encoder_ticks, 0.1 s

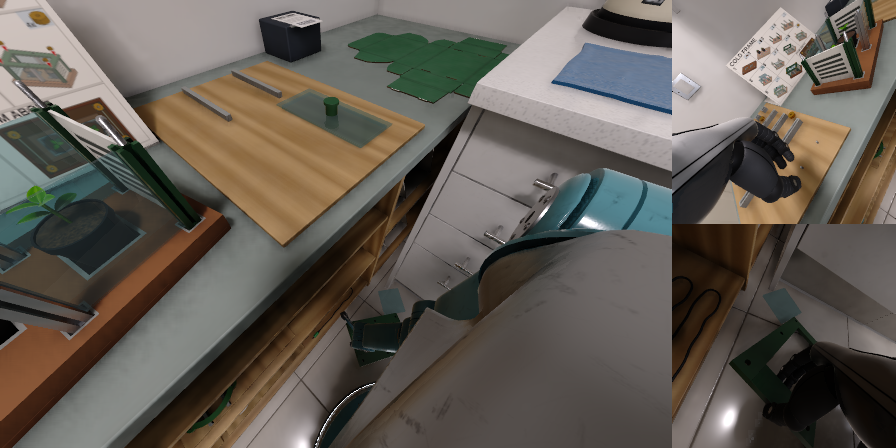R joints 24 1 -22 31 -13 -37 147, 299 -204 130, 17 41 -90, -37 -82 -44, 31, tips 17 23 124, 23 69 125, 7 68 125. L joints 106 116 -35 115 121 -91 -5, 380 458 942, 0 1 -100, -96 29 0, 20, tips 15 -30 124, 24 -65 125, 7 -65 125. Torso joints 21. Base. Head -47 54. Camera 269 -53 1052, 40 -43 -81, -73 -68 0
2320,2056,1796,2404,1902,1627,3721,31,17,23,124,23,69,125,7,68,125,3257,3365,1649,3358,3427,1018,1995,20,15,-30,124,24,-65,125,7,-65,125,21,0,0,2048,1516,2663

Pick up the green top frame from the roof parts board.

2313,2060,1795,2411,1895,1630,3727,15,16,57,112,22,50,119,5,51,118,3258,3365,1649,3358,3427,1018,1995,20,15,-29,124,24,-65,125,7,-65,125,21,0,0,2048,1516,2662
